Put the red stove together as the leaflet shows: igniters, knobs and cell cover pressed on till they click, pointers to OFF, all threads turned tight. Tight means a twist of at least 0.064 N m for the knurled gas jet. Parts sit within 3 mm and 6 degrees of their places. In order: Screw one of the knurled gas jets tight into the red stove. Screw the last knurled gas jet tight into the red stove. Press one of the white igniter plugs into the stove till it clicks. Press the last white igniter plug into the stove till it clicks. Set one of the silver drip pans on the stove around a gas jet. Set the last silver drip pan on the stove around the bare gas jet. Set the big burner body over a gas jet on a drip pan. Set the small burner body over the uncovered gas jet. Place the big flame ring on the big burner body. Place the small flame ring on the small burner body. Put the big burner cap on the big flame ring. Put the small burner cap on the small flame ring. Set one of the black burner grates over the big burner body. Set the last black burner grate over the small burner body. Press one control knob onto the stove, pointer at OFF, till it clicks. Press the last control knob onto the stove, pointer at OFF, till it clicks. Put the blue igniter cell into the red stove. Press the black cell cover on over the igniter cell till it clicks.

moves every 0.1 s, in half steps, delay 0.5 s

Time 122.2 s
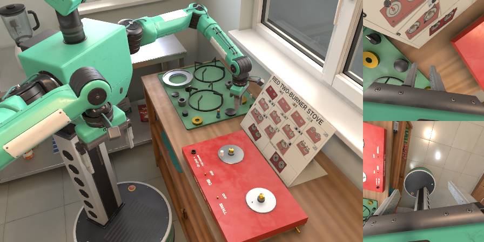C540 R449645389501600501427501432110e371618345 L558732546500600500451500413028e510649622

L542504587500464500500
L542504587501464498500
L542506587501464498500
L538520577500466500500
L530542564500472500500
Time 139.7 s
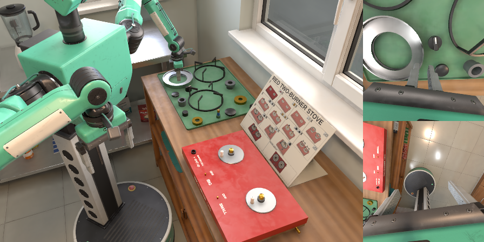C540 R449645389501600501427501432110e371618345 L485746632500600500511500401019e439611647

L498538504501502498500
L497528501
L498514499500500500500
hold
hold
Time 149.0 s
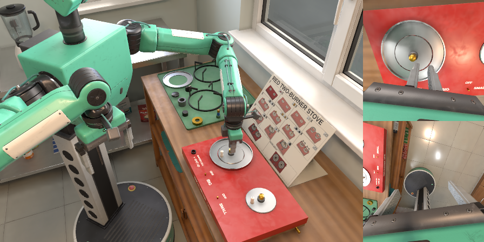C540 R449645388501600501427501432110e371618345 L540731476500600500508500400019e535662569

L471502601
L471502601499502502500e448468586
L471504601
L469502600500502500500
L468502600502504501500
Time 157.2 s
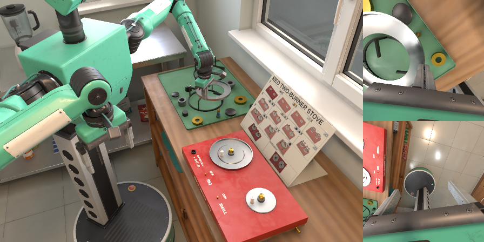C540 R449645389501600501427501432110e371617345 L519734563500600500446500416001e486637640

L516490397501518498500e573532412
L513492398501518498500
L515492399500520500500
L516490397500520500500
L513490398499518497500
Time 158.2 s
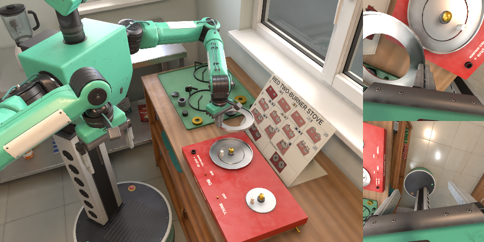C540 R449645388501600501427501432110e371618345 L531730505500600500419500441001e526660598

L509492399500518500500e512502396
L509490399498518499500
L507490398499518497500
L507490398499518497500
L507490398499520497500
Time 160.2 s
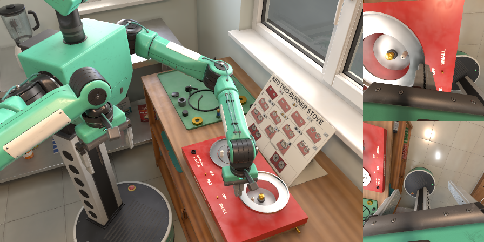C540 R449645388501600501427501432110e371617345 L539733420500600500401500490001e528666512

hold
hold
L499518502499500497500
L499538502500500496500
L498546504501500494500
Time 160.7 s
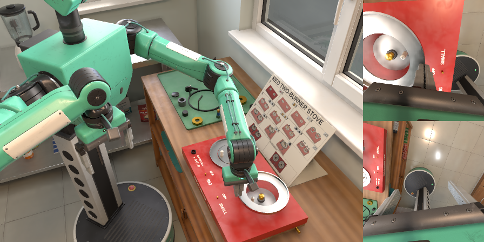C540 R449645388501600501427501432110e371617345 L539733420500600500401500490001e528666512

L499542502
L499534502e491512487
L499520502
L499508502
hold
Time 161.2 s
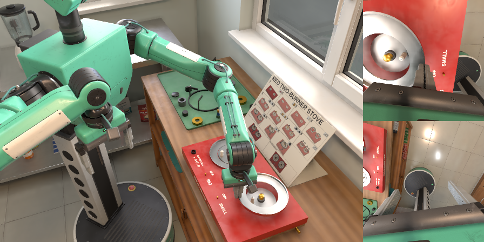C540 R449645388501600501427501432110e371617345 L538738420501600500401501490001e527668512

hold
hold
L498500504500500500512
hold
hold
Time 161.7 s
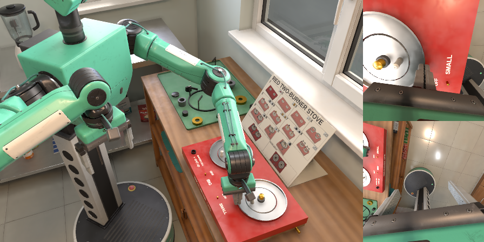C540 R449645388501600501427501432110e371617345 L539746420503600500401503490001e525671511

hold
L501484503
L501460503
L499434511
L500414524
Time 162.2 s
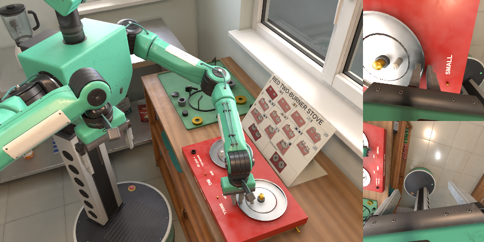C540 R449645388501600501427501432110e371617345 L538746420503600501401503490013e525671511

L501416547499500502540e530460545
L502436572499500506540
L506464593499500506540
L509488605500500504537
L508502607
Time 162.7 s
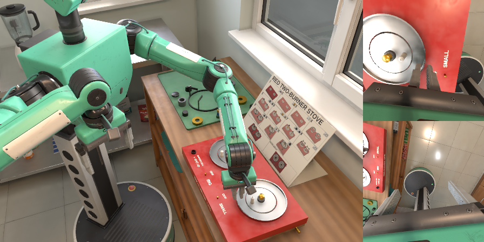C540 R449645388501600501427501432110e371617345 L539736421503600500401503490013e527668513

L507506609e512498598
L509506610
L509504610
L508506612
L509506610
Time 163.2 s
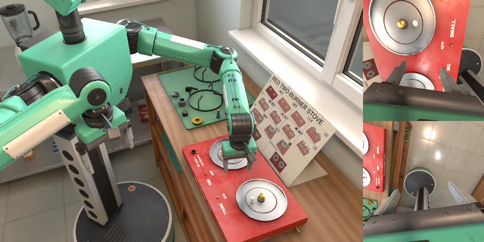C540 R449645388501600501427501432110e371617345 L541724443500600500401500490075e535662534

L509506610
L508504607e480486592
L508506607e475482592
L508506607e469484591
L508506607e464486589
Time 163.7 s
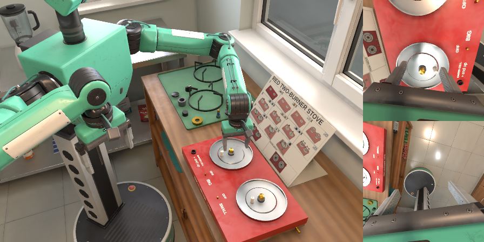C540 R449645388501600501427501432110e371618345 L543726473500600500401500490075e536662563

L508504607e460484583
L508504607e455480583
L508504607
L508506607
L509504605
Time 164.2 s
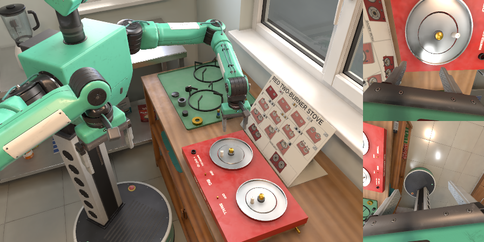C540 R449645388501600501427501432110e371618345 L546728502500600500401500490075e530658591

L509504605
L506506606
L507504604
L509504605
L508504607
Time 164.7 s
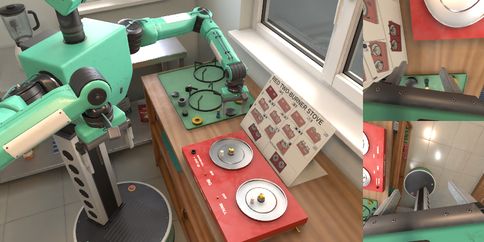C540 R449645388501600501427501432110e371617345 L549730532500600500401500490075e516652614

L508506607
L509504605
L507504604
L507504604
L509504605
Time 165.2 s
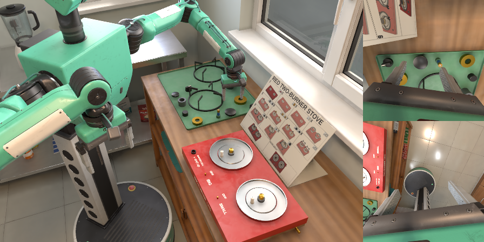C540 R449645389501600501427501432110e371617345 L552731561500600500401500490075e500645631

L507504604e470488517
L506504606e472492514
L509504605e474494513
L509504605500500500500e484492506
L509516596e495494502
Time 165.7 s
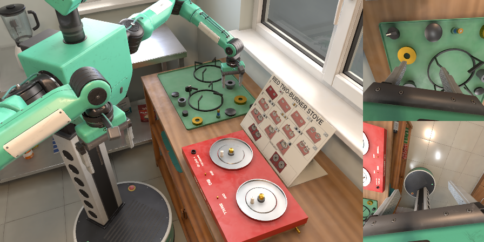C540 R449645389501600501427501432110e371617345 L555733591500600500401500490075e487638639

L505540579e511506496
L504550550
L501548522
L498532505
L496512498
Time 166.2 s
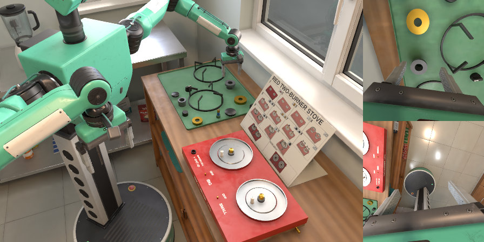C540 R449645389501600501427501432110e371618345 L558735621500600500401500490075e479635643

hold
hold
hold
hold
hold
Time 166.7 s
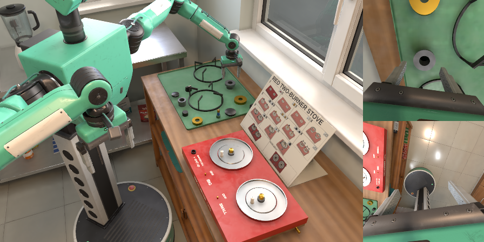C540 R450645389501600501427501432110e371618345 L559747630500600500401500490075e483637641

L497496497
L496496494
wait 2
L498500499
L498512499
L496526498
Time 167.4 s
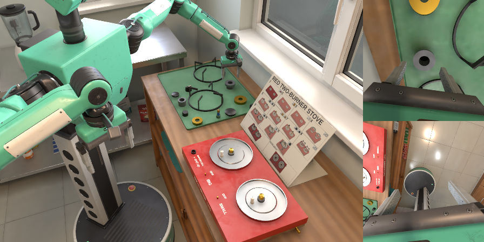C540 R449645389501600501427501432110e371618345 L559747630500600500401500490075e483637641

L496534498
L498534499501500498500
L498530499
L496522498
L496510498
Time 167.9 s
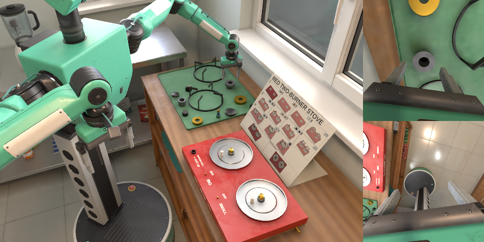C540 R449645389501600501427501432110e371618345 L559748629500600500401500490075e484637641

hold
L498498499
L498498499500500500460
L498498499500500500460
L497498501500500500460
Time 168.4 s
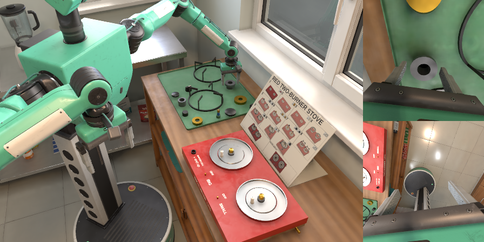C540 R449645389501600501427501432110e371618345 L559757629500600500401500490075e488640639

L497498501500500500490
L498488499500500500490
L498474499500500500490
L498462499
L496460500
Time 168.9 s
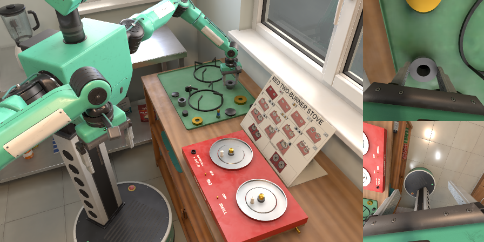C540 R449645389501600501427501432110e371618345 L559758629500600500401500490059e489640638

L496468498
hold
hold
hold
L497472497
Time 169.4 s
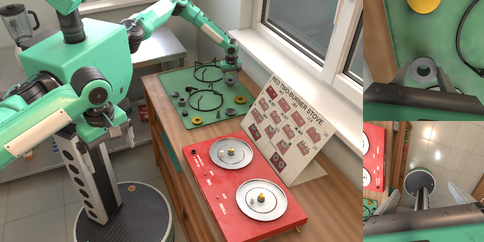C540 R449645389501600501427501432110e371618345 L559752629500600500401500490059e487639640

L495446487
L491432461500504500500
L489436433500508500500
L488454411500510500500
L487474399500510500500
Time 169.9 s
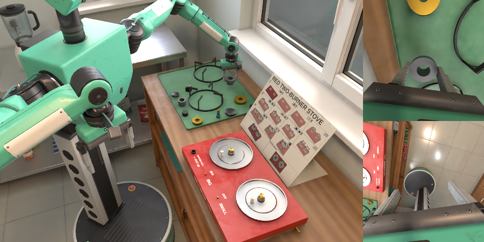C540 R450645389501600501427501432110e371618345 L559750629500600500401500490059e485638640

L485484392500510500500
L485486394500510500500
L485484394500512500500
L484484396500512500500
L485484394498510499500
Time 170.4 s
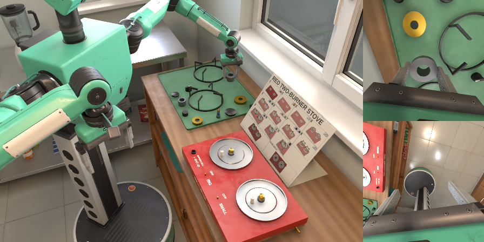C540 R449645389501600501427501432110e371618345 L557736613500600500400500496059e480634643

L485484394498510499500
L485484394500510500500
L485486394500512500500
L485486394500512500500e559526457
L486484397499510502500
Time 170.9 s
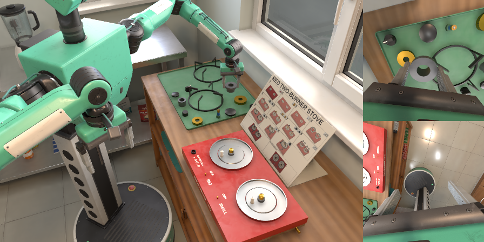C540 R449645389501600501427501432110e371617345 L553732583500600501400500506059e487638639

L486482395498510499500
L484486396500512500500
L485486394500512500500
L485484394498510499500e560524426
L485484394498510499500e559516424
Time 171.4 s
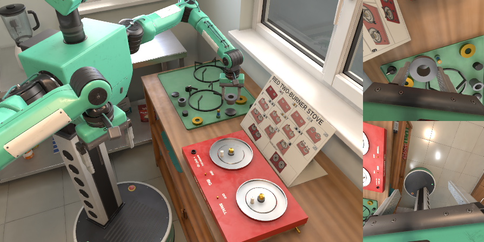C540 R449645389501600501427501432110e371617345 L549729554500600500401500516059e500645631

L486484395500512500500
L486484397500512500500
L486486397498510499500
L486486397500510500500
L485488399500510500500
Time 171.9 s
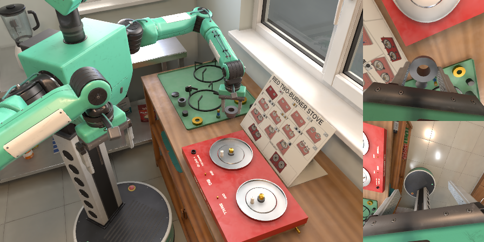C540 R449645388501600501427501432110e371617345 L546726524500600500403500526059e516652614

L486500406498510499500e530514406
L488516420498508499500e521512420
L493530453
L496534485500502500500
L499520502
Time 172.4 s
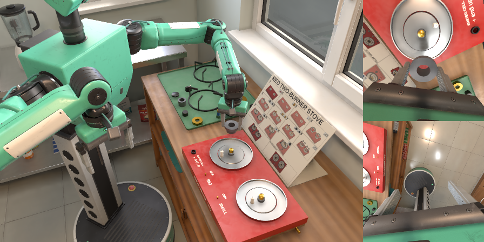C540 R449645388501600501427501432110e371618345 L542723495500600500407500536059e530657590

L499504506
L498498504
hold
hold
hold
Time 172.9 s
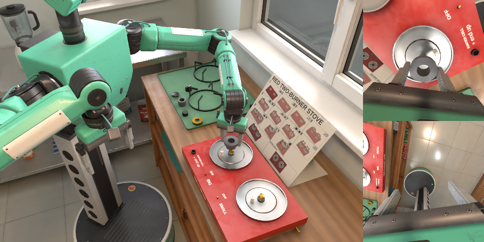C540 R449645388501600501427501432110e371617345 L540730480500600500409500541059e535661573

L498498504
L499498506
hold
hold
L497496501
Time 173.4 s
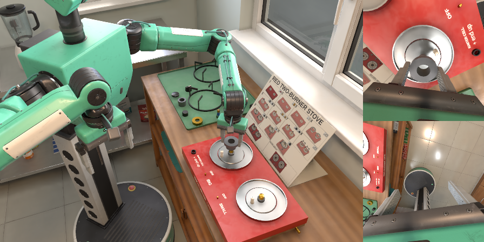C540 R449645388501600501427501432110e371617345 L540730481500600500409500541059e534662573

hold
L500504500
L500518500
L500526500
L500526500
L500522500
L499518502
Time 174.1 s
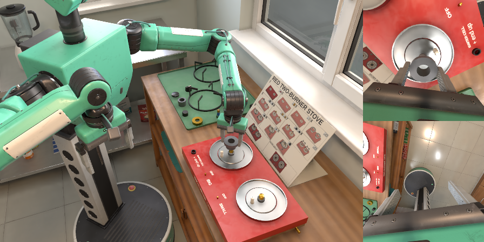C540 R449645388501600501427501432110e371617345 L540730481500600500409500541059e534662574

L497514501
L497510501
L499506502
L499502502
hold
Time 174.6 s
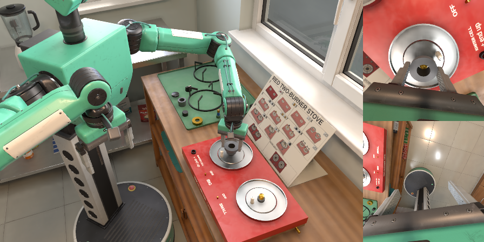C540 R449645388501600501427501432110e371617345 L541738481500600500409500541059e534665573

hold
L497500501500500500510
hold
hold
L498498504
L498486504
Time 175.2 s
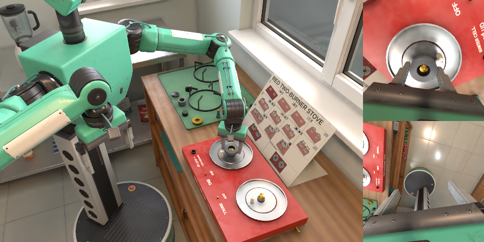C540 R449645388501600501427501432110e371617345 L541740481500600500409500541059e533667572

L499464502
L494444513500500500492
L489432534
L482442560e492468556
L473472582e481476575
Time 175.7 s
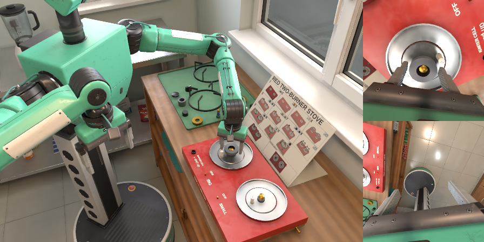C540 R449645388501600501427501432110e371617345 L541740481500600500409500541069e533667572

L469498596e470484590
L466508599e463486591
L465508596
L463508595
L461508594
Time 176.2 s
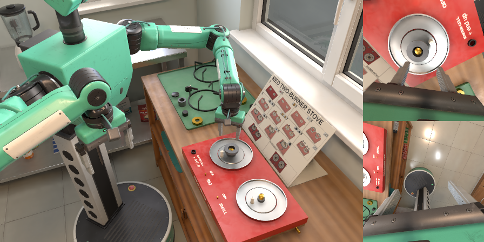C540 R449645388501600501427501432110e371618345 L538726490500600500409500541061e533660581

L461508594
L459508595
L457508595500500500500
L456508592
L457506590
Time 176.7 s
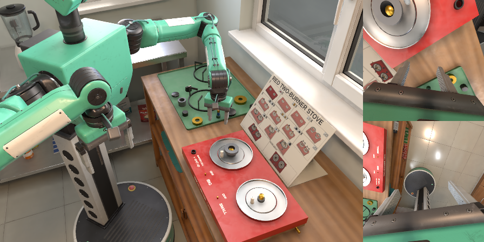C540 R449645388501600501427501432110e371618345 L529728517500600500409500541061e522656606

L455506589
L452508590
L450508589
L449508589e413450542
L449508589
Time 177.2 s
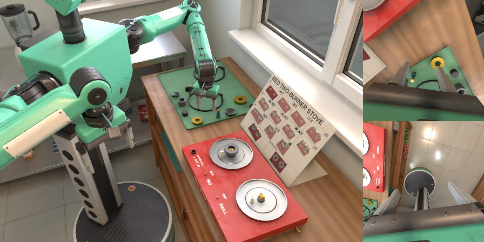C540 R449645389501600501427501432110e371618345 L518731543500600500409500541061e503648628

L448506584
L446508585
L446508585e417442513
L450522576e440458506
L460544559e479482502
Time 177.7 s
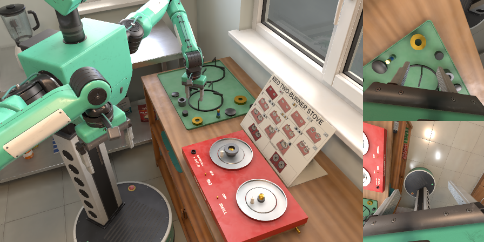C540 R449645389501600501427501432110e371617345 L505733568500600500409500541061e479634643

L475554539e509508500
L490548517
L498530505
L498512499
hold
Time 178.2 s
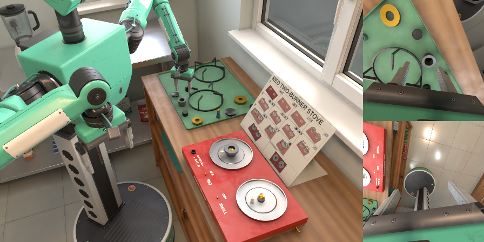C540 R449645388501600501427501432110e371618345 L491738590500600500409500541061e457619648

hold
hold
hold
hold
hold
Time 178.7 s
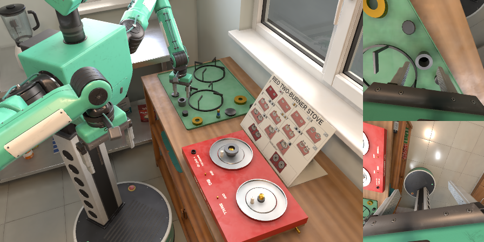C540 R449645389501600501427501432110e371618345 L489747594500600500409500541061e461621647

hold
L498512499
L498526499
L498532499
L497532501498498499500
L497530501
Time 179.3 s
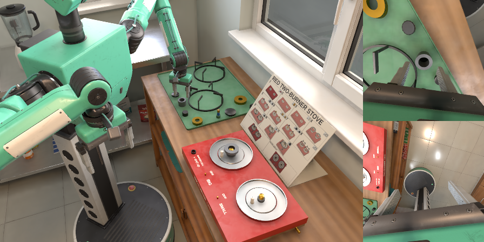C540 R449645388501600501427501432110e371618345 L489747593500600500409500541061e461622647

L497524501500500500500
L498512499
hold
hold
L497498501500500500460
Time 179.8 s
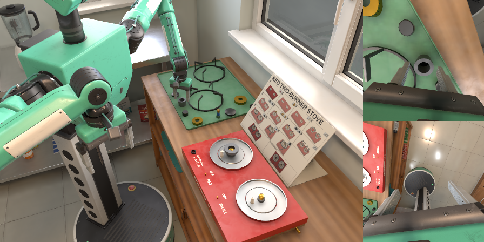C540 R449645388501600501427501432110e371618345 L489755593500600500409500540061e467626647

L497498501500500500460
L498498499500500500460
L498498499500500500460
L498496499500500500490
L497482501500500500490
L497468501500500500490
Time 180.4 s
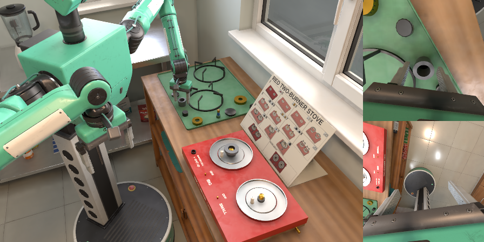C540 R449645389501600501427501432110e371618345 L489757593500600500409500541061e470628646

L498464499e469484506
L498466499
L497478501
L498492499
hold
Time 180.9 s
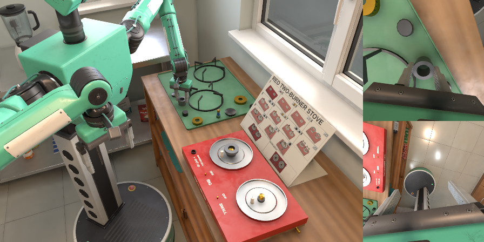C540 R449645389501600501427501432110e371618345 L489755593500600500409500541044e468627646

hold
L501474498
L505448489
L521436468
L538440445500502500500
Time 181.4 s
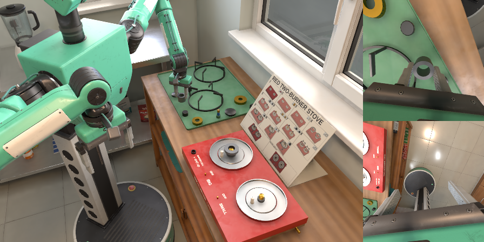C540 R449645388501600501427501432110e371618345 L489750593500600500409500541044e463623647

L550456424500504500500e545540494
L553478412500504500500e573560489
L553486408e589566479
L550488406501502498500
L547486403499504497500
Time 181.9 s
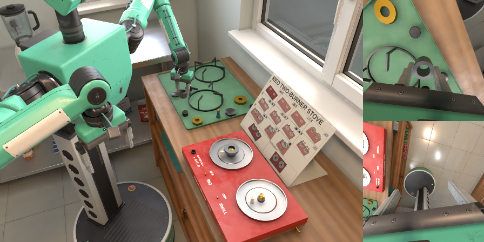C540 R449645389501600501427501432110e371618345 L493739588500600500409500541044e459620647

L544486404
L544486404500504500500
L542486403
L542486403498502499500
L541488400499502497500
